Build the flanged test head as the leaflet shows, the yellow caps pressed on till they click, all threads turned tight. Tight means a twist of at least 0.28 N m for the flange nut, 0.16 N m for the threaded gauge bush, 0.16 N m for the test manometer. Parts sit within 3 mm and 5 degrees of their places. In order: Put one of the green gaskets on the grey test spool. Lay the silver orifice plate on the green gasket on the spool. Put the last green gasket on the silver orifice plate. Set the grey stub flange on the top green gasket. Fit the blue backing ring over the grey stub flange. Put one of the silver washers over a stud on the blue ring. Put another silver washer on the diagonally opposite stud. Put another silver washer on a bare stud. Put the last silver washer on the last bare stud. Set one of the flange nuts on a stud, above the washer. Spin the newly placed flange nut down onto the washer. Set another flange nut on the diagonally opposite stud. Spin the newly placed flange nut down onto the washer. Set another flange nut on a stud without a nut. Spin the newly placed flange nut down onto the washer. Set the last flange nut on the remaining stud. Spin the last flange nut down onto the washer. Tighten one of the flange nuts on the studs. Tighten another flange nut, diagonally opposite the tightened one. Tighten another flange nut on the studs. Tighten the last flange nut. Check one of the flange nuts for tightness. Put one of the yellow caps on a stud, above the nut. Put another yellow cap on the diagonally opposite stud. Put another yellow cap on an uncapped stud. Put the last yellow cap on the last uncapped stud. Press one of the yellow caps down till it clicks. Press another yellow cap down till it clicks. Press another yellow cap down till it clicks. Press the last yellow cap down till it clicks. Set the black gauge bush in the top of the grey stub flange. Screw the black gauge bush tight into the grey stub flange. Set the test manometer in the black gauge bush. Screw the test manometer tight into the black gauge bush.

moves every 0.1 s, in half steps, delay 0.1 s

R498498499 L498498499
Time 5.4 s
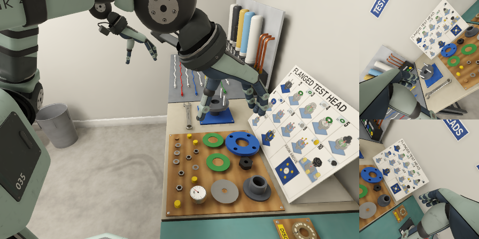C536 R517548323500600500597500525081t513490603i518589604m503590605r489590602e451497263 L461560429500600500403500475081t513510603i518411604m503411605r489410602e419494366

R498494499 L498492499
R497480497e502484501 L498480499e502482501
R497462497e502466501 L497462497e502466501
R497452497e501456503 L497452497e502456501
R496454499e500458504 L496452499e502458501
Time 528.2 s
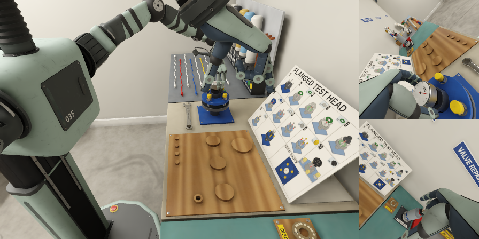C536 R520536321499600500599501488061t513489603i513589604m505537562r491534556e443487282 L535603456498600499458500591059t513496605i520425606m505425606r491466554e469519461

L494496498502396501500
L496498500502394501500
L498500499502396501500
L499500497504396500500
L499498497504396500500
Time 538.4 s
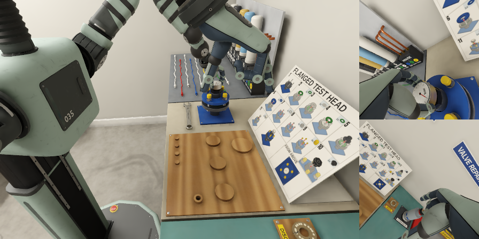C536 R519536321499600500599501488061t513489603i513589604m505537562r491534556e443487282 L534603455499600500413499451042t514487605i521433605m506432605r492467550e466500448

L497498501498610499500
L497498501498612499500
L498498499498610499500
L498498499498608499500r500499499
L500498500498610499500
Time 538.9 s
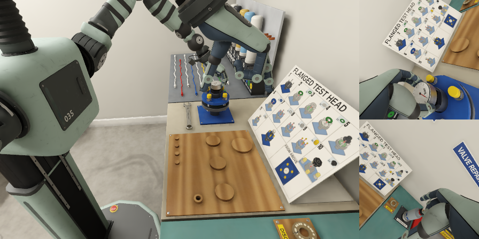C536 R519536321499600500599501488061t513489603i513589604m505537562r491534556e443487282 L534603456498600499412499547042t513487605i521433605m506433605r492466548e462509461

L500498500498610499500
L501496498499608497500
L499498497499600497500
L496498499500562500500t497466489r500499500
hold
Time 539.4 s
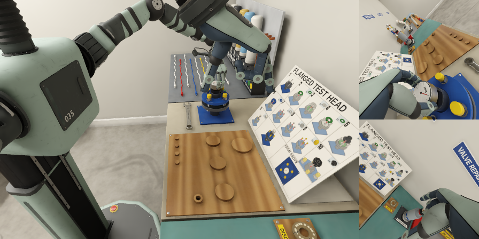C536 R520536321499600500599501488061t513489603i513589604m505537562r491534556e443487282 L535603456499600500486500599041t520487605i520432605m505434605r492465547e473527461

Lt492466489i498519497m500516496
hold
L494498498498498499500t495476494i499513498m501511497
L494498498500486500500t498493499i500504499m501504499
L494498498500478500500t501501500i501500500m501500500
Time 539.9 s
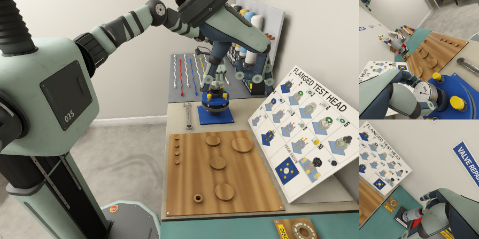C536 R519536321499600500599501488061t513489603i513589604m505537562r491534556e443487282 L535603456499600499487501599042t519487604i519432606m504433605r492464547e472526461

L494498498500484500500
Lt502501500i500499500m501500500
hold
Lt501503500i500497500m500497500
Lt498507500i500493500m500493500r500501503
Lt495508500i500492500m500490500r500502505
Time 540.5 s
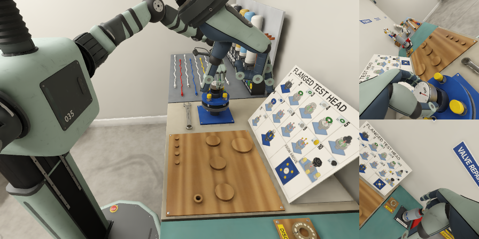C536 R519536321499600500599501488061t513489603i513589604m505537562r491534556e443487282 L534603456499600499477500597048t520490605i520429605m505430605r492464547e471524461

Lt494505500i500495500m500494500r500502506
L497492497t495502500i500499500m500499500r500501505
L499476497t497500500i500502500m500503500
L497456497i500503500r500500502
L491436496500496500500
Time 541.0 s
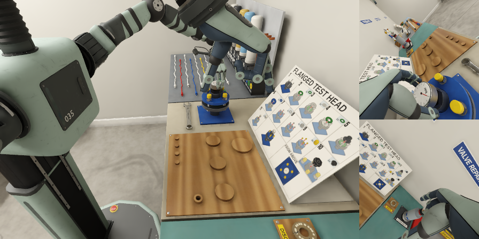C536 R519536321499600500599501488061t513489603i513589604m505537562r491534556e443487282 L534600456499600499477501597060t514496605i520424605m505425605r492466554e470522461

L484428496500492500500t499500500
L478444496500480500500
L474468494500470500500e461448500
L470482494502464501500e458448498
L468486494502462501500e457452494
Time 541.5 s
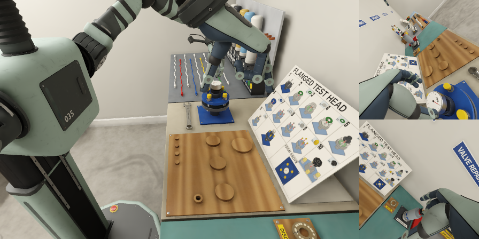C536 R519536321499600500599501488061t513489603i513589604m505537562r491534556e443487282 L530587455499600499461501592058t513496605i520425605m505426605r492466555e460507461

L466486493500464500500e458456492
L466484493500464500500
L465486495500464500500
L465486495500464500500e465460480
L466486493500464500500e474458468
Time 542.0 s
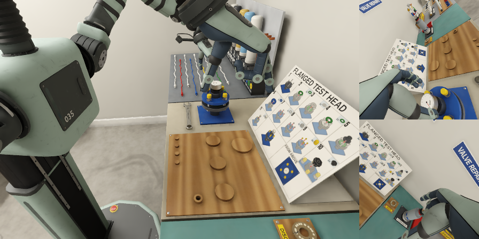C536 R519536321499600500599501488061t513489603i513589604m505537562r491534556e443487282 L522584454499600499433500574058t513496605i520425605m505426605r492466555e449496458

L466486493503464499500e479458461
L466486493503464499500e480460458
L466486493500464500500e484464455
L466486493500466500500e489468452
L470486494500468500500e493472452
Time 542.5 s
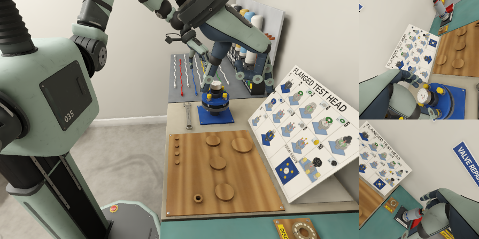C536 R519536321499600500599501488061t513489603i513589604m505537562r491534556e443487282 L513580453500600500412500547058t513496605i520425605m505426605r492466555e443485446

L478490496500476500500e499480461
L484494496500484500500e501488470
L493496497500492500500e504496484
L496498499
hold
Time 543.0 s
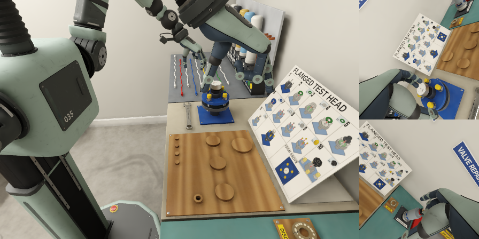C536 R519536321499600500599501488061t513489603i513589604m505537562r491534556e443487282 L509579452500600500405500532058t513496605i520425605m505426605r492466555e443482439

hold
hold
hold
hold
hold
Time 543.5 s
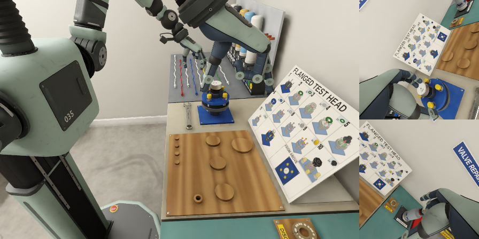C536 R519536321499600500599501488061t513489603i513589604m505537562r491534556e443487282 L509579452500600500405500532058t513496605i520425605m505426605r492466555e443482439

hold
hold
hold
hold
hold
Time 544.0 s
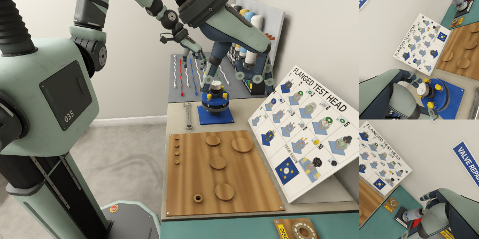C536 R519536321499600500599501488061t513489603i513589604m505537562r491534556e443487282 L509579452500600500405500532058t513496605i520425605m505426605r492466555e443482439

done
